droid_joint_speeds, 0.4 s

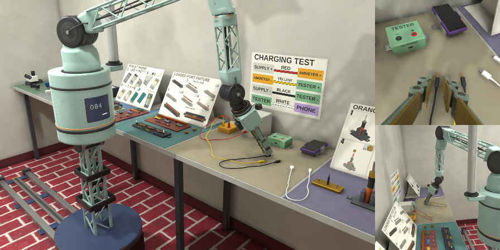R joints -28 67 106 -40 -27 10, 756 496 42, 27 47 -84, 86 -51 -1, 24. Torso joints 325. Base. Camera 1479 -757 670, -66 67 -34, 71 70 -1

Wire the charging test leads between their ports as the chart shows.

[0.00, 0.04, -0.02, 0.03, -0.02, -0.03, 0.86, 0.000, 0.000, 0.000, 0.000]
